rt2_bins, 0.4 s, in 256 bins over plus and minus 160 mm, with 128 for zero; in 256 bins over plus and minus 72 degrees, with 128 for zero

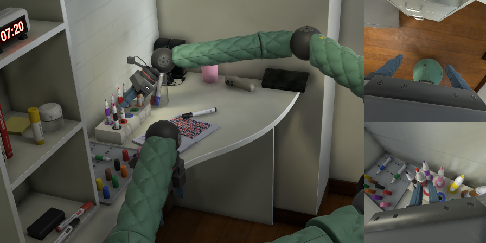R 1040 -269 873, 55 53 -64, 69 -72 0, 15. L 613 187 865, 0 0 -100, 0 -100 0, 110. Base. Camera 8 1191 1768, 42 -77 -49, -89 -45 -7

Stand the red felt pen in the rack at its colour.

0 128 129 128 128 128 128 255 128 128 128 128 128 128 0 128 128 128
